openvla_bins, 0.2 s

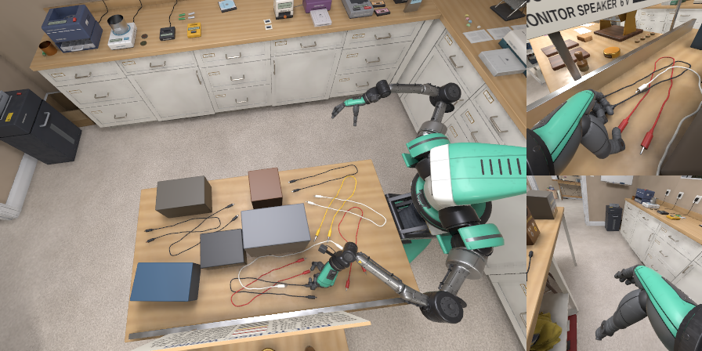R 420 -288 1222, -19 76 63, -88 -41 23, 96, tips 15 -12 123, 21 106 124, 4 106 125, -13 107 122, -28 104 102. L 198 416 995, -41 24 88, 27 -89 37, 15, tips 17 -26 106, 17 -68 108, 6 -43 74, -10 -40 66, -21 -39 59. Base. Camera 1110, -5 -42 -90

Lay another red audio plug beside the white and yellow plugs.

128 128 128 128 128 128 255 128 128 128 128 128 128 128 128 128 128 128 128 128 128 128 124 130 134 127 130 127 39 128 128 128 128 128 128 128 128 128 128 128 128 128 128 128 128 128 128
